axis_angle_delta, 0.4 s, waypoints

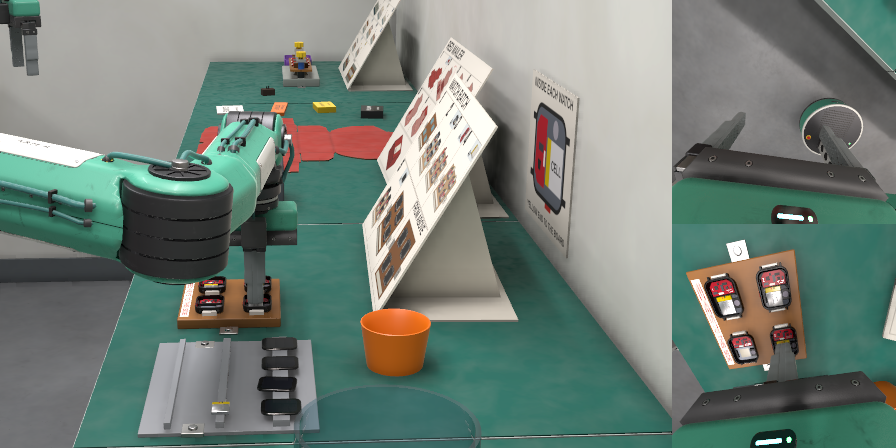R 540 -250 37, 0 0 -100, 91 -41 0, 0. L 429 544 241, 0 0 -100, 0 -100 0, 110. Base. Camera 20 -1450 537, 45 84 -30, 88 -47 0

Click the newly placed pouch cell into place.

right position: 0.0 0.0 -1.3; rotation: 0.46 -0.12 0.88 0.6; gripper: 0.0
left position: 0.0 -0.1 0.0; rotation: 0.62 -0.69 -0.38 0.1
base: 0.0 0.0 0.0
